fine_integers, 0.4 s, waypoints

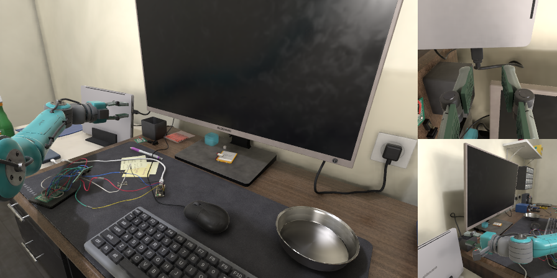R 968 544 112, 99 1 -14, 14 3 99, 31. Camera 437 -256 387, 74 54 -39, 60 -80 3
96823,54417,11239,12812,13308,11242,3147

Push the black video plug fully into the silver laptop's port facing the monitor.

95014,54380,12357,12762,13198,11219,3148
